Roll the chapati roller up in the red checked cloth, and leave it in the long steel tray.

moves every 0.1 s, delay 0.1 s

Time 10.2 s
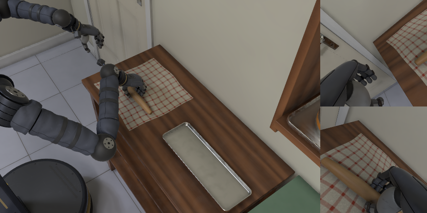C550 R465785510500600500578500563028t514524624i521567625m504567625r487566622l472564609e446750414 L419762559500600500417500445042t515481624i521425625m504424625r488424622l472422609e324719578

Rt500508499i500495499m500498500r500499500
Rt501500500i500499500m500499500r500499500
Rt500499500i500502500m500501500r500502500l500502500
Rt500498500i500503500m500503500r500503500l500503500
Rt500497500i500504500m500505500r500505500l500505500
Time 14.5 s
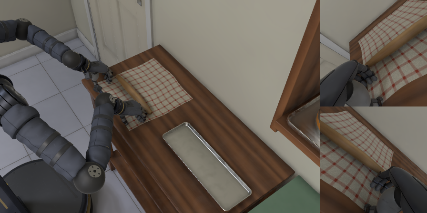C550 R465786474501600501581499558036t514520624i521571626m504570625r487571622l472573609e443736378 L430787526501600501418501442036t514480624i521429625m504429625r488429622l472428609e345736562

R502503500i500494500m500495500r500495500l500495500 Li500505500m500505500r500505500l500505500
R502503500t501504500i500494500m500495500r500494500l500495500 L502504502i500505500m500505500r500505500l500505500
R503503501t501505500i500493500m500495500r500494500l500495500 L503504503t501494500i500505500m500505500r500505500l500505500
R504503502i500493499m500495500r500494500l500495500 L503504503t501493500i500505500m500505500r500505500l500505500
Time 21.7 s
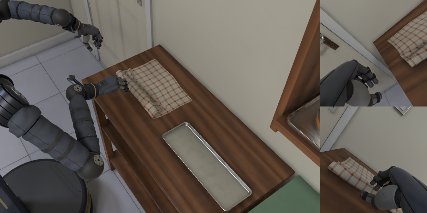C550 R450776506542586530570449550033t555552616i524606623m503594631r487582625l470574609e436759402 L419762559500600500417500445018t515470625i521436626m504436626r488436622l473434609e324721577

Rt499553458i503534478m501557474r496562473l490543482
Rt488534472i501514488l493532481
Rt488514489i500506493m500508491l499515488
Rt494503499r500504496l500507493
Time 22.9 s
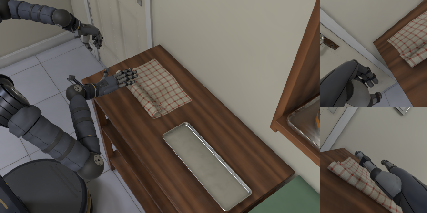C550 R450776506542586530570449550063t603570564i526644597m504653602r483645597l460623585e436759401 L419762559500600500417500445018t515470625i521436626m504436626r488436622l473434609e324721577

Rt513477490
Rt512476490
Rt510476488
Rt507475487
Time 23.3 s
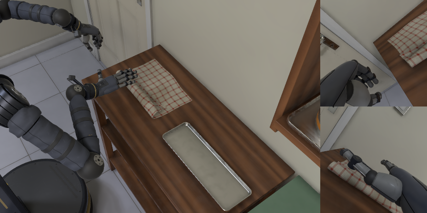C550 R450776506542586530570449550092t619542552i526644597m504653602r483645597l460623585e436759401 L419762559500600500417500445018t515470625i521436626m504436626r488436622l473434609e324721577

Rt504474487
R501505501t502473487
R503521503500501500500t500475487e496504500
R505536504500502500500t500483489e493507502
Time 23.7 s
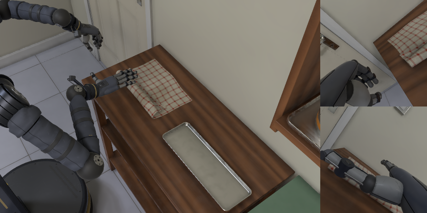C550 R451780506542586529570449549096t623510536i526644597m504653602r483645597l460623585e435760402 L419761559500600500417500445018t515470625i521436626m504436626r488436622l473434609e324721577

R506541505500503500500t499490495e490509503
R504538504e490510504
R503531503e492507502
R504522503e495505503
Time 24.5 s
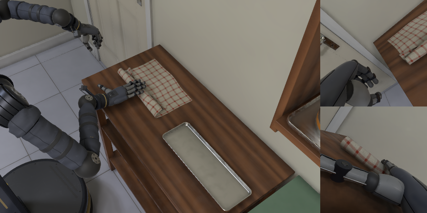C550 R460799514544585528571448548096t622502532i526644596m504653602r483645597l460626581e432763407 L419761559500600500417500445018t515470625i521436626m504436626r488436622l473434609e324721578

R528503517e508496516
R528503516l499495506e507496516
R528504516l499495506e506496517
R528504516l498494507e506496518
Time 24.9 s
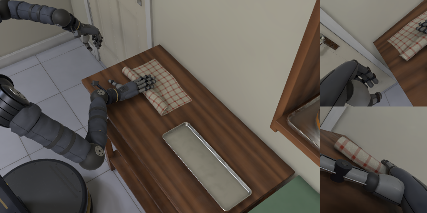C550 R470799520544585528571448548096t622502532i527644596m504653602r483645597l461625583e435762413 L419761559500600500417500445018t515470625i521436626m504436626r488436622l473434609e324721578

R528504517e506495519
R529504518l499497503e506495521
R531503519l501500500e506494522
R530502518l502502497e505494522
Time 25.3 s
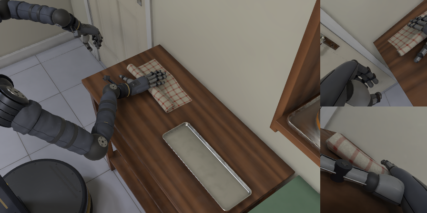C550 R484799529544586528571448548096t622502532i527644596m504653602r483645597l459621587e438759424 L419762559500600500417500445018t515470625i521436626m504436626r488436622l473434609e324721577

R522502513e503495516
R512498507l500501498
R503486501
R493477494l499500501
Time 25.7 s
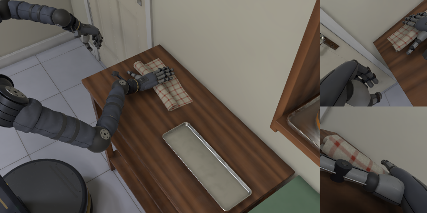C550 R490797532543586528571449548096t622502532i527644596m504653602r483645597l461623585e440757427 L419762559500600500417500445018t515470625i521436626m504436626r488436622l473434609e324721578

R476478484
R463485476e498503472
R457489473e496504471
R461491475e496504475
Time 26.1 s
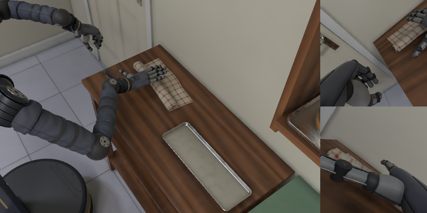C550 R476789524543586529571448547096t622502532i526644596m504653602r483645597l460623585e439758417 L419761559500600500417500445018t515470625i521436626m504436626r488436622l473434609e324721577

R477495485l500500499
L500500500
hold
hold
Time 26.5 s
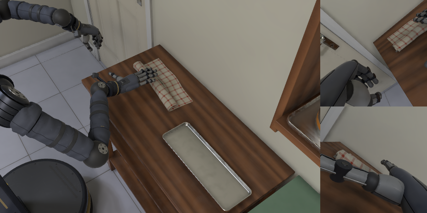C550 R471788520543586529571448547096t622502532i527644596m504653602r483645597l460623585e439758413 L419762559500600500417500445018t515470625i521436626m504436626r488436622l473434609e324721578

R501513501
R502525501l500500501
R501526501
R503519502
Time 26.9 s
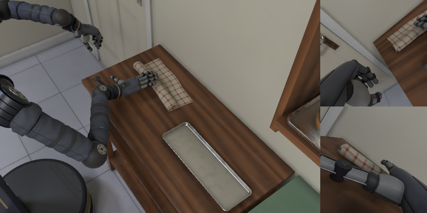C550 R471796520543586528571448547096t622502532i527644596m504653602r483645597l460623585e436761414 L419762559500600500417500445018t515470625i521436626m504436626r488436622l473434609e324721578

R514512509e501499511
R527506517e506495520
R534504522l500500499e507493525
R535505523l500499500e506493527
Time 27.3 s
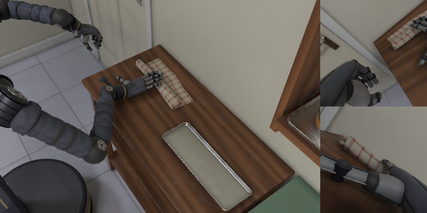C550 R481798527544585529571447547096t622502532i526645595m504653602r483645597l460626582e438759421 L419761559500600500417500445018t515470625i521436626m504436626r488436622l473434609e324721577

R535505522l500498503e506492528
R535504522l500497504e505492529
R535503522e504491531
R533504521e502489531
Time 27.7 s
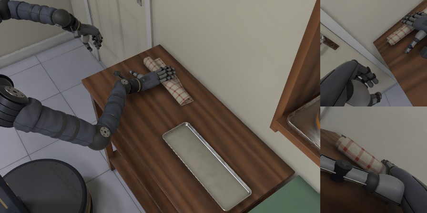C550 R495799536544585528571448548096t622502532i526644596m504653602r483645597l460625583e440756433 L419762559500600500417500445018t515470625i521436626m504436626r488436622l473434609e324721577

R524503515
R514501508
R505491502
R498480497
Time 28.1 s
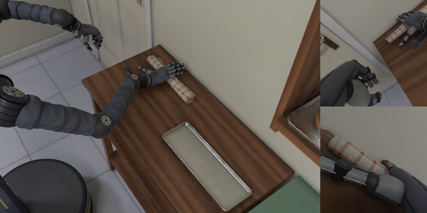C550 R502798541543586528571449548096t622502532i526644596m504653602r483645597l460623585e441753439 L419762559500600500417500445018t515470625i521436626m504436626r488436622l473434609e324721577

R484477489
R471483481e504504470
R464488476e502506467
R465489477e500505470
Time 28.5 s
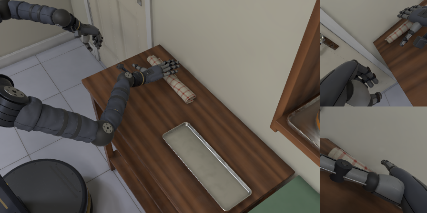C550 R492790534543586529571448547096t622502532i526644596m504653602r483645597l460623585e442754428 L419762559500600500417500445018t515470625i521436626m504436626r488436622l473434609e324721577

R477494485
R491498495
R499500500
hold
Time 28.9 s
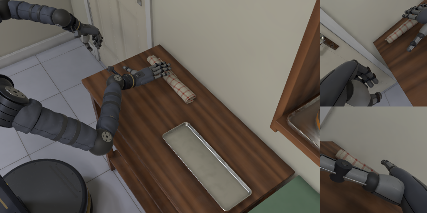C550 R486788530543586529571448547096t622502532i526644596m504653602r483645597l460623585e442755423 L419762559500600500417500445018t515470625i521436626m504436626r488436622l473434609e324721578

hold
hold
R503512502
R505524504
R504526503
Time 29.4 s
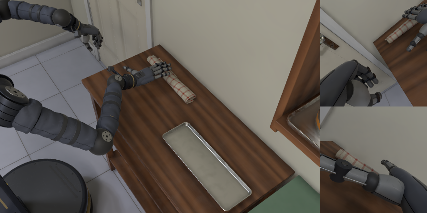C550 R487792530543586528571449547096t622502532i526644596m504653602r483645597l460623585e441756425 L419762559500600500417500445018t515470625i521436626m504436626r488436622l473434609e324721577

R504519502
R513511508
R523506515e503493522
R530505519
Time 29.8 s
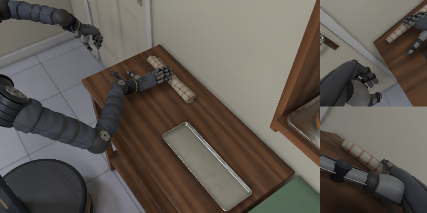C550 R490798532544585529571448547096t622502532i526645595m504653602r483646596l460623584e439757428 L419761559500600500417500445018t515470625i521436626m504436626r488436622l473434609e324721577

R530504519
R522504514
R513500508
R506486502
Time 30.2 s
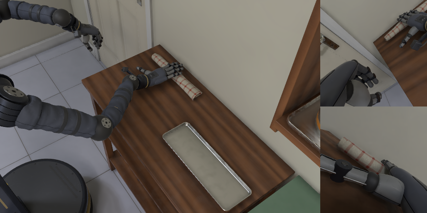C550 R502798540544585528571448548096t622502532i526644596m504653602r483645597l460625582e440753439 L419762559500600500417500445018t515470625i521436626m504436626r488436622l473434609e324721577

R502469498499501503500
R499454492497501506500e520480485
R496447487495500508500e524474482
R494446484494500510500e523472484
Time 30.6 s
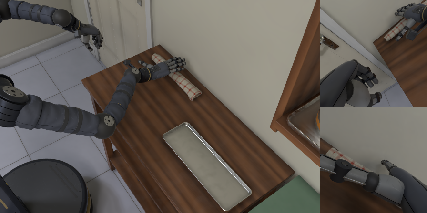C550 R502784538539589525574453548096t622502532i526644596m504653602r483645597l460623585e447746434 L419762559500600500417500445018t515470625i521436626m504436626r488436622l473434609e324721577

R493450485493499510500
R495468491495499507500
R498488497
hold
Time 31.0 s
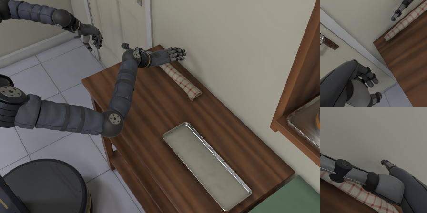C550 R499768533528594519578466552096t622502532i526644596m504653602r483645597l460623585e453739431 L419762559500600500417500445018t515470625i521436626m504436626r488436622l473434609e324721577

hold
hold
R499499500
Rt499498504i500498502
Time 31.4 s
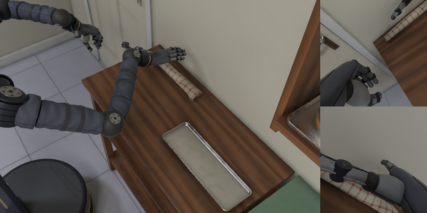C550 R499768533528594519578466552096t622502532i526644596m504653602r483645597l460623585e453739431 L419762559500600500417500445018t515470625i521436626m504436626r488436622l473434609e324721578

Rt490489531i498490510m500494506r500498502
Rt469482559i497478520m500483515r502489510l502497504
Rt442483572i496470523m500467520r503482515l506492510
Rt415494560i496472517m500465515r504475517l510486514
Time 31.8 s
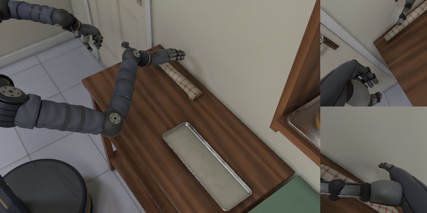C550 R499768533528594519578466552096t594483588i524624615m504636616r484635606l462620589e453739431 L419762559500600500417500445018t515470625i521436626m504436626r488436622l473434609e324721578

Rt427504535i498482509m500471509r503476514l510485513
Rm500484503r502482509
Rm500493502r501488505
Rt490502501l501498501
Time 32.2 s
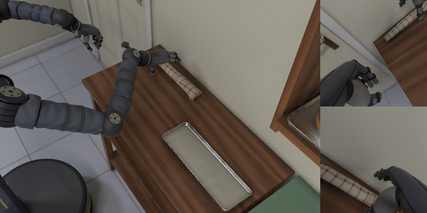C550 R499768533528594519578466552096t523486623i521607624m504608625r487611620l471606601e453739431 L419762559500600500417500445018t515470625i521436626m504436626r488436622l473434609e324721577

R502501501t493509502i499486502m500491501r500489501l501493504
R506502503499499502500t494512501i499483502m500488500r500487500l501491505
R508502505497498504500t498515501i500485501m500489500r500488500
R508502506497498504500t499512500i500490500m500489500r500489500l500492504
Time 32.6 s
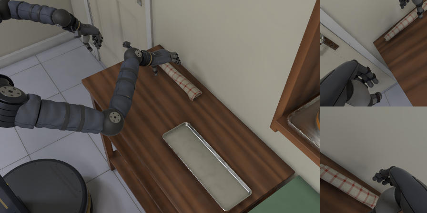C550 R501768534526595517579469554079t515499625i521591626m504596625r488596622l473597606e453737433 L419762559500600500417500445018t515470625i521436626m504436626r488436622l473434609e324721577

R508503505497498504500t500509500i500496500m500489500r500495500l500491503
R508503505498498504500t500504500i500497500m500495500r500495500l500496501
R508503505498498504500t500503500m500496500r500495500l500496501
R508502505497498503500t500505500i500497500m500500499r500496500
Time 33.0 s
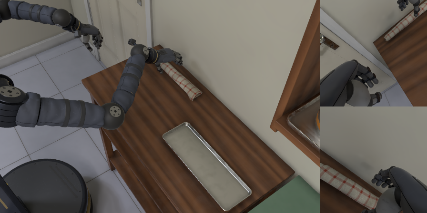C550 R505770536519597514578476557065t515507625i521586626m504587626r488588622l472590608e453735438 L419762559500600500417500445018t515470625i521436626m504436626r488436622l473434609e324721577

R508502506497498503500t500501500i500499500m500498500
R508503506498498504500t500504500i500497500m500498500
R508503505498499504500t500499500i500501500m500499500
R508502504497499504500
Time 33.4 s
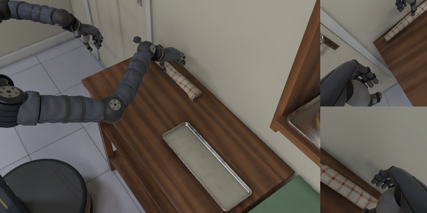C550 R508771539514599510578483560059t515510625i521584626m504585625r488586622l472588609e453732443 L419762559500600500417500445018t515470625i521436626m504436626r488436622l473434609e324721577

R506501504498498503500
R503501502499499501500
hold
hold
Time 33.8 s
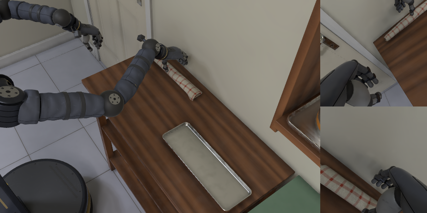C550 R509772540511599509578486562061t515509625i521585626m504585625r488586622l472588609e452730447 L419762559500600500417500445018t515470625i521436626m504436626r488436622l473434609e324721577

R500510499500499500500t500503500i500496500m500496500r500496500l500495500
R500520499t500504500m500495500r500495500
R501524499500499500500t500504500i500496500r500495500l500495500
R501522499t500501500i500500499m499500500r500497500
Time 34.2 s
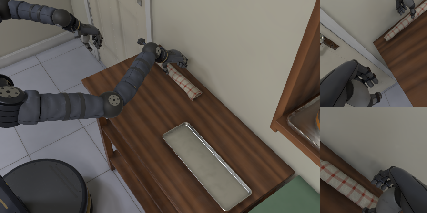C550 R510778539511599509577486562054t515512625i521581626m504581625r488582622l472583609e451733447 L419762559500600500417500445018t515470625i521436626m504436626r488436622l473434609e324721577

R500520499t500507500i500496500m500499500
R500516499t500502500i500498500m500498500
R500510500t500505499i500496500
Rt500498500i500501500m500499500
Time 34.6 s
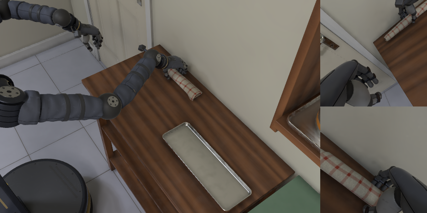C550 R510785539511599509577486563049t515516624i521579625m504579625r488580622l472582609e449735448 L419762559500600500417500445018t515470625i521436626m504436626r488436622l473434609e324721577

Ri500501500
hold
Rt500503500i500496500m500496500r500496500l500496500
Rt500511500i500488500m500488500r500488500l500488500
Ri500488500r500488500l500488500
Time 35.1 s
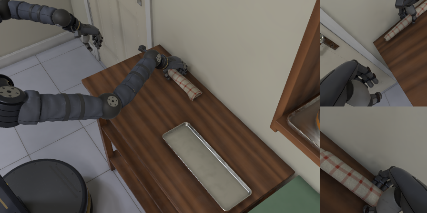C550 R510785539511599509577486563042t515518624i521575625m504575625r488576622l472577609e449735448 L419762559500600500417500445018t515470625i521436626m504436626r488436622l473434609e324721577

Rt500511500i500488500m500488500r500488500l500489500
Rt500503499i500497499m500499499r500494500
Rt501511498i500493499m500497499r500494500l500496500
Rt501519495i500490497m500495498r500494499l500496500
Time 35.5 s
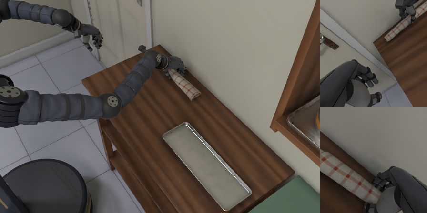C550 R510785539511599509577486563032t515522625i521569626m504568625r487567622l472567609e449735448 L419762559500600500417500445018t515470625i521436626m504436626r488436622l473434609e324721578

Ri500489498
Rr500495498
hold
hold
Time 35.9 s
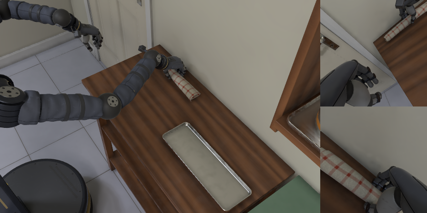C550 R510785539511599509577486563031t516522625i521569626m504568625r487566622l472564609e449735448 L419762559500600500417500445018t515470625i521436626m504436626r488436622l473434609e324721578

Rr501497499
R500492500
R500476500e507490494
R501463498e510485491
R502461491
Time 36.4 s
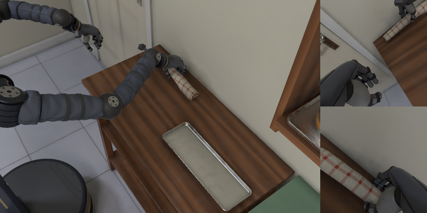C550 R510779539511599509577486563031t516522625i521569626m504568625r488566622l472564609e452732446 L419762559500600500417500445018t515470625i521436626m504436626r488436622l473434609e324721578

R504469481
R508481469
R510491458500500501500
R512497450
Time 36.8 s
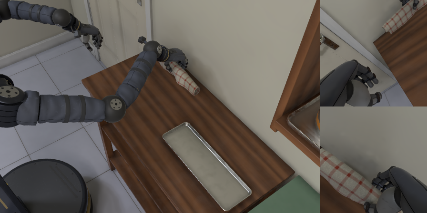C550 R512768529511599509577486563031t516522625i521569626m504568625r488566622l472564609e456730433 L419762559500600500417500445018t515470625i521436626m504436626r488436622l473434609e324721577

R512499446499500501500
R512500446
R512499447499500501500e502492454
R513499446
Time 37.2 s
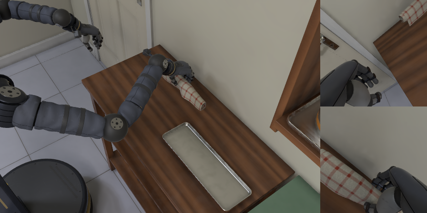C550 R518768507510599508577487563031t516522625i521569626m504568625r488566622l472564609e458729413 L419762559500600500417500445018t515470625i521436626m504436626r488436622l473434609e324721577

R513499446499500501500
R512499446
R512499446500500501500
R512500446499500502500
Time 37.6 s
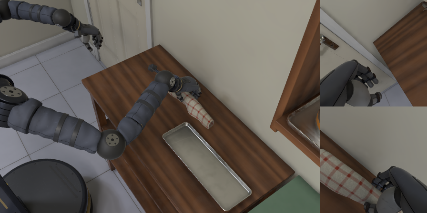C550 R523768483509599507577489563031t516522625i521569626m504568625r488566622l472564609e456725395 L419762559500600500417500445018t515470625i521436626m504436626r488436622l473434609e324721577

R512499447
R513499446
R513499446
R512499446499500501500
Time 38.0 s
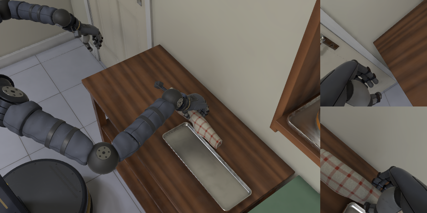C550 R529768460508600506577490563031t516522625i521569626m504568625r488566622l472564609e452720381 L419762559500600500417500445018t515470625i521436626m504436626r488436622l473434609e324721577

R512499446
R512499446499500501500
R512501447
R512502449499500501500
